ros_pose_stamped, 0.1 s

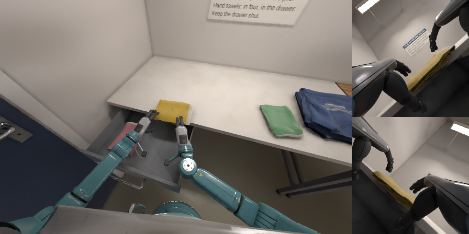R 505 21 832, 78 12 -61, 61 10 79, 90, tips 15 -6 125, 21 99 125, 4 99 126. L 537 161 831, 72 -30 -62, -57 24 -79, 90, tips 15 6 124, 21 -99 125, 4 -99 125. Base. Head 5 50. Camera 148 7 1350, 64 6 -77, 9 -100 0
right_pose: {position: {x: 0.5051, y: 0.0215, z: 0.8317}, orientation: {x: 0.582, y: 0.684, z: 0.333, w: 0.287}}
right_gripper: {position: 0.0902}
right_thumb: {thumb_x: 0.0149, thumb_y: -0.0060, thumb_z: 0.1246}
right_index: {index_x: 0.0211, index_y: 0.0992, index_z: 0.1253}
right_middle: {middle_x: 0.0041, middle_y: 0.0992, middle_z: 0.1257}
left_pose: {position: {x: 0.5371, y: 0.1613, z: 0.8313}, orientation: {x: -0.498, y: 0.749, z: -0.364, w: 0.242}}
left_gripper: {position: 0.0899}
left_thumb: {thumb_x: 0.0149, thumb_y: 0.0058, thumb_z: 0.1242}
left_index: {index_x: 0.0214, index_y: -0.0991, index_z: 0.1249}
left_middle: {middle_x: 0.0044, middle_y: -0.0990, middle_z: 0.1254}
base: {forward: 0.0000, left: 0.0000, turn_left: 0.000}
head: {pan: 0.088, tilt: 0.872}

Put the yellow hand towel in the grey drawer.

right_pose: {position: {x: 0.5244, y: 0.0196, z: 0.8307}, orientation: {x: 0.597, y: 0.671, z: 0.327, w: 0.294}}
right_gripper: {position: 0.0899}
right_thumb: {thumb_x: 0.0150, thumb_y: -0.0059, thumb_z: 0.1247}
right_middle: {middle_x: 0.0041, middle_y: 0.0994, middle_z: 0.1257}
left_pose: {position: {x: 0.5535, y: 0.1555, z: 0.8293}, orientation: {x: -0.488, y: 0.756, z: -0.367, w: 0.237}}
left_thumb: {thumb_x: 0.0150, thumb_y: 0.0053, thumb_z: 0.1243}
left_index: {index_x: 0.0213, index_y: -0.0991, index_z: 0.1249}
left_middle: {middle_x: 0.0044, middle_y: -0.0992, middle_z: 0.1254}
base: {forward: 0.0000, left: -0.0001, turn_left: 0.000}
